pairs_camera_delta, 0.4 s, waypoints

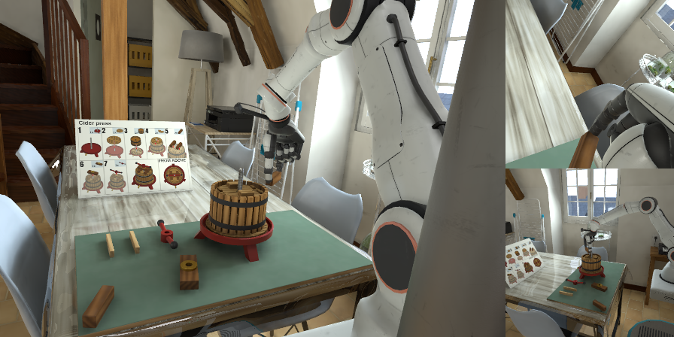R 70 14 1093, -8 96 26, 37 -21 90, 58, tips 22 13 177, 21 121 178, 9 64 89, -15 60 80, -31 59 72. Base. Camera 463, 9 -96 -25

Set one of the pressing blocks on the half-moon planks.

position x=-35 y=-23 z=-87 rotation rx=+1.8 ry=-24.8 rz=-5.8 grip=-15 thumb thumb_x=+1 thumb_y=+18 thumb_z=-1 index index_x=+1 index_y=-18 index_z=-1 middle middle_x=+0 middle_y=+0 middle_z=+0 ring ring_x=+0 ring_y=+0 ring_z=+0 little little_x=+1 little_y=+0 little_z=+0 | base forward=+0 left=+0 turn_left=+0.0
